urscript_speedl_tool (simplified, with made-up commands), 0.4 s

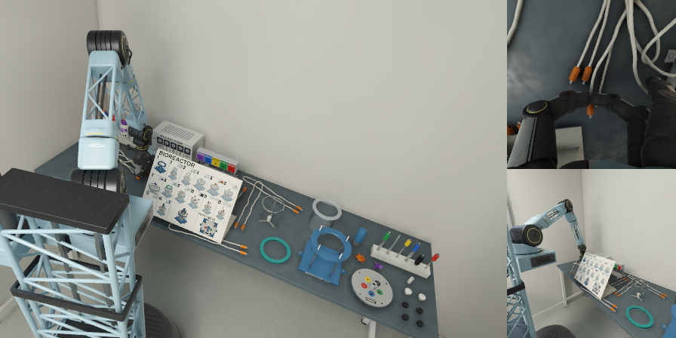R -354 1179 1319, 5 99 11, 39 -12 91, 0, tips 0 -13 158, 30 101 173, 0 8 160, -30 103 173. Base. Camera 2015, 11 62 78, 98 -17 0

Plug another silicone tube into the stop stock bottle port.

speedl(in_tool([0.000, 0.002, -0.016, 0.00, 0.00, 0.00]), a=5)
rq_move(255)
set_thumb([0.000, 0.000, 0.000])
set_index([0.000, -0.012, 0.006])
set_middle([0.000, -0.002, -0.002])
set_ring([0.000, -0.011, 0.006])
set_base([0.000, 0.000, 0.000])
